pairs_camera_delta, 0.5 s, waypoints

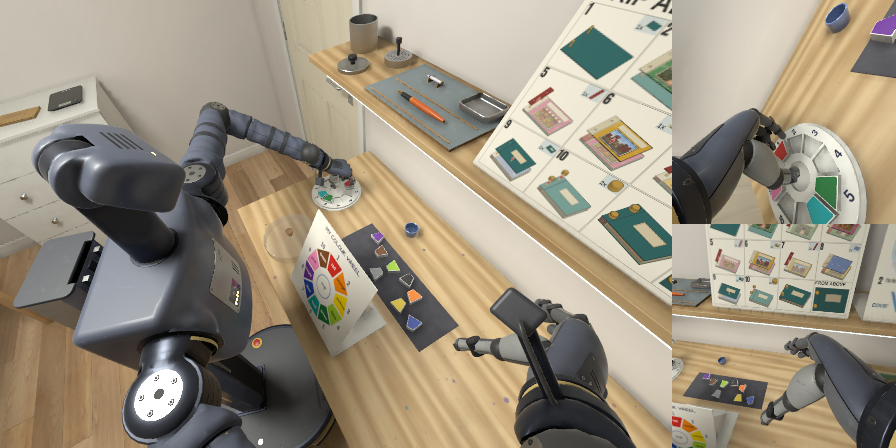R 209 126 373, -11 10 99, 94 -32 14, 96, tips 15 -12 123, 21 106 124, 4 106 125, -13 107 122, -28 104 102. L 27 -154 1205, 5 45 89, -99 16 -2, 32, tips 15 -15 124, 15 -79 125, 6 -44 74, -10 -41 65, -22 -39 59. Camera 915, -10 -62 -78

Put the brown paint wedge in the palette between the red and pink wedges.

R: position x=+0 y=+0 z=+0 thumb thumb_x=+0 thumb_y=+0 thumb_z=+0 | L: position x=+73 y=+128 z=-111 rotation rx=-20.8 ry=+3.6 rz=-1.2 grip=+1 thumb thumb_x=+0 thumb_y=+0 thumb_z=+0 index index_x=+0 index_y=+0 index_z=+0 middle middle_x=+0 middle_y=+0 middle_z=-1 ring ring_x=+0 ring_y=+0 ring_z=+0 little little_x=+0 little_y=+0 little_z=+0
